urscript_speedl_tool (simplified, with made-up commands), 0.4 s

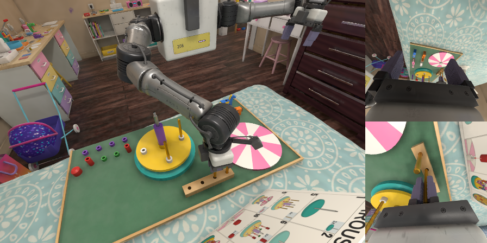R 58 437 266, 0 100 0, 19 -1 -98, 9. L 440 252 712, -22 97 -9, 40 0 -92, 94. Base. Camera 542, -6 68 73, 100 9 0

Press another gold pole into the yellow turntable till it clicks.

right: speedl(in_tool([0.014, -0.159, -0.045, 0.01, 0.00, 0.00]), a=5)
right: rq_move(255)
left: speedl(in_tool([0.000, 0.000, 0.000, 0.00, 0.00, 0.00]), a=5)
left: rq_move(0)
set_base([0.000, 0.000, 0.000])
